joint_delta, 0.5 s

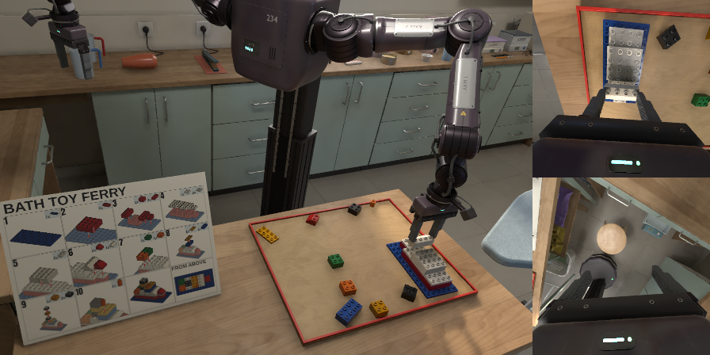R joints -34 140 25 90 -68 40 124, 512 -368 362, 0 0 -100, 0 -100 0, 110. L joints 57 116 -100 100 -49 7 -50, 169 611 101, 0 0 -100, 82 -58 0, 56. Torso joints 850. Base. Camera 1053 685 779, -68 -46 -57, -60 79 8

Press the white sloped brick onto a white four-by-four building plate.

L496480478485526498503494 B500500500
